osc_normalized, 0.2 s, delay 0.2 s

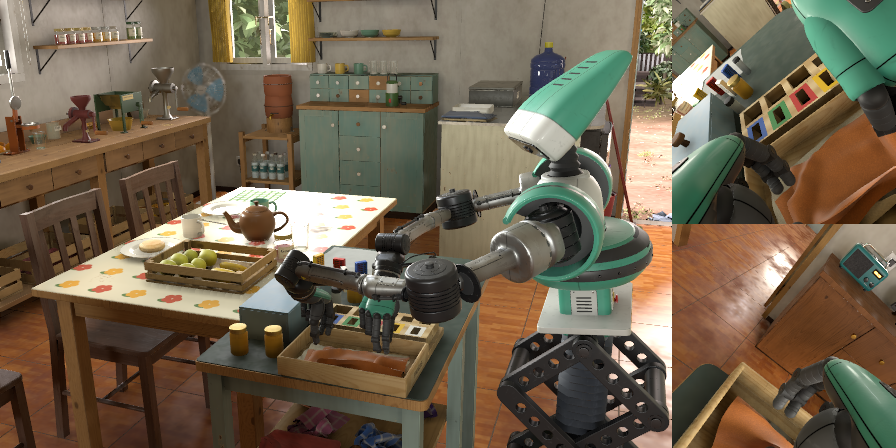R 377 263 889, 1 0 -100, -5 100 0, 35, tips 14 22 124, 24 72 125, 6 72 125, -10 40 66, -22 39 59. L 531 271 888, 0 0 -100, -3 100 0, 33, tips 15 -23 125, 24 -71 126, 6 -71 125, -10 -40 66, -22 -39 60. Base. Camera -79 1595 1594, 38 -88 -29, -92 -39 -2

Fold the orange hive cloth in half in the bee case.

[-0.005, -0.066, 0.050, 0.000, 0.000, 0.000, 0.15, 0.000, 0.000, 0.000, 0.000, 0.000, 0.000, 0.000, 0.000, 0.000, 0.000, 0.000, 0.000, 0.000, 0.000, 0.000, 0.004, -0.030, 0.048, 0.000, 0.000, 0.000, 0.13, 0.000, 0.007, 0.000, 0.000, -0.007, 0.000, 0.000, -0.008, 0.000, 0.000, 0.000, 0.000, 0.000, 0.000, 0.000, 0.000, 0.000, 0.000]
